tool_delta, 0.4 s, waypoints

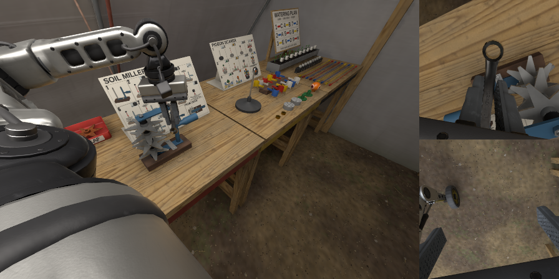R 488 210 -369, 0 100 0, 74 0 -68, 110. L -110 277 384, 5 100 1, -100 5 -8, 14. Base. Head 42 43. Camera 1299, 0 68 73, 100 0 0

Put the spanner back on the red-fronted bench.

R497498498500500500500 L501498500495501485486 B500500501 E500500
